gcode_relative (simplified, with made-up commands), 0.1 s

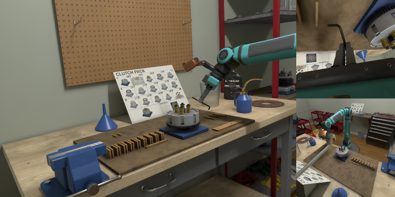R 703 48 120, 47 34 -82, -49 87 9, 4. Camera 3 968 361, 75 -64 -19, -66 -75 -8

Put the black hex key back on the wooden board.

G91 G1 X-2.1 Y-8.0 Z-6.7 A-4.9 B-1.5 C4.4 S0.0
